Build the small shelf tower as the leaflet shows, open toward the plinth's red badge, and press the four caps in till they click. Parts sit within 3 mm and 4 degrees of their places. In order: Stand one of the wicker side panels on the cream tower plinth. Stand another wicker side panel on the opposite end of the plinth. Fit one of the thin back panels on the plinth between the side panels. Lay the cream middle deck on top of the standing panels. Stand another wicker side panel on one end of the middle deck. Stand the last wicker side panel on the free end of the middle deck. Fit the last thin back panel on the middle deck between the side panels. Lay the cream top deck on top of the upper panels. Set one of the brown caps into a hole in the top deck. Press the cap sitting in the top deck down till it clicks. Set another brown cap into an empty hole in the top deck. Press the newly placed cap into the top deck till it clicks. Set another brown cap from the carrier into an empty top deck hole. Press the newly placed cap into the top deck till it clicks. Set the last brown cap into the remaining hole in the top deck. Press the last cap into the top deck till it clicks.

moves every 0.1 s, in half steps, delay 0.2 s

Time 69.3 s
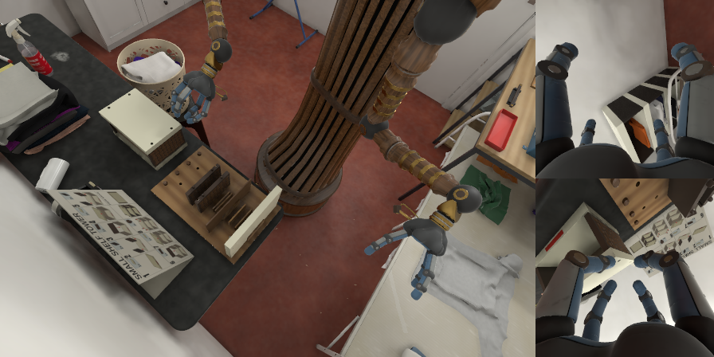C564 R440714418450560438470421447054t500464679i536500679m500537679r464500679e458634557 L619701276444557440497571571195t500610679i610500679m500390679r390500679e627699409

R547496396518532453500e462526344
R544502395519534456500e478528338
R539510396520536459500e493528339
R533516398521536461500e507528342
R528522400523536467500e524534348
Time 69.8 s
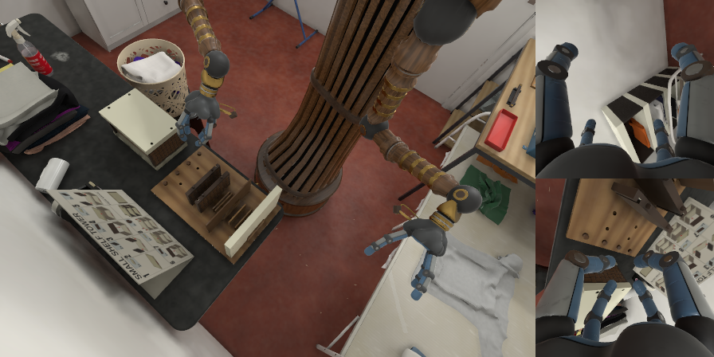C564 R453714392468587461426452453054t500464679i536500679m500537679r464500679e445638517 L619701276444557440497571571195t500610679i610500679m500390679r390500679e627699409

R524528407522536468500e546548358
R518534420522534473500e548536372
R512534437521530479500e538512388
R507526461516524485500e527500420
R502518481509516491500e518498453
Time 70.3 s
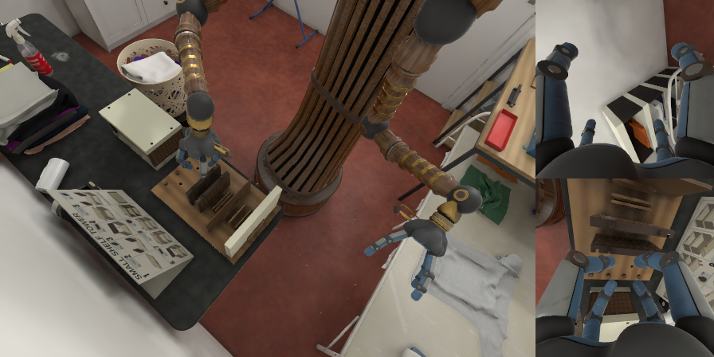C564 R461721366491599490403489476054t500464679i536500679m500537679r464500679e452647476 L619701275444557440497570571195t500610679i610500679m500390679r390500679e627699409

R498510495504508495500
R499504502501504498500
hold
hold
hold
